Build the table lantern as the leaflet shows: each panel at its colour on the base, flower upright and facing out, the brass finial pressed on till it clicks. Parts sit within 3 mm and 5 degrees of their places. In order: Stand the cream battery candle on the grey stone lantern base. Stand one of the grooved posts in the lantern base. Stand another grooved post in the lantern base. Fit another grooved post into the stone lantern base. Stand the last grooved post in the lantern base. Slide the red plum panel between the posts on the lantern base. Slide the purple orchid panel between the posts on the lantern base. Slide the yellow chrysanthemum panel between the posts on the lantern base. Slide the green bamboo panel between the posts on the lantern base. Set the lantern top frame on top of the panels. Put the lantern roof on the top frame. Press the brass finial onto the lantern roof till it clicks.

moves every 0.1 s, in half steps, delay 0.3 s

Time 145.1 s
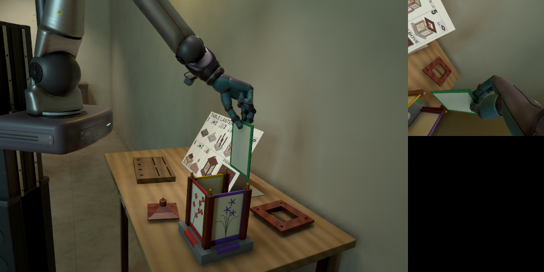C515 R527537430527587458589494545000t515539624i524554625m506553625r490542556l478542551e431429416

R498510499499498502500
R497514498
R497514498
R498514499
R498514499
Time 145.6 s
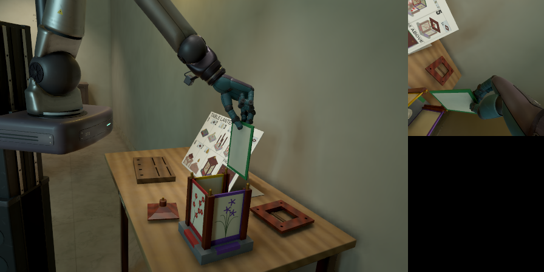C515 R527538430526587457588497547000t515539624i524554625m507554626r490543556l478542551e432429417

R498514499
R496512500
hold
hold
hold
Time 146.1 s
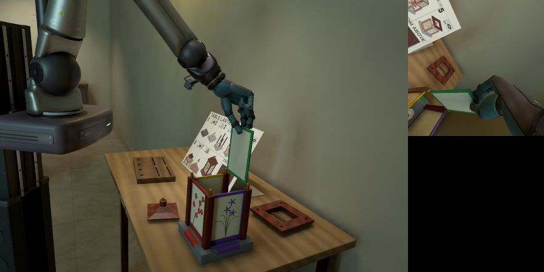C515 R527541430525587457588498547000t515539624i524554625m507554626r490543556l478542551e434430415

hold
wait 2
R498500496499498497500
hold
hold
R497500498499500497500
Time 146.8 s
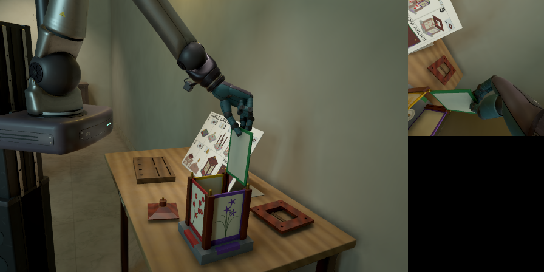C515 R526542430525587457588498547000t515539624i524554625m507554626r490543556l478542551e435431414

hold
hold
hold
R498498499
hold
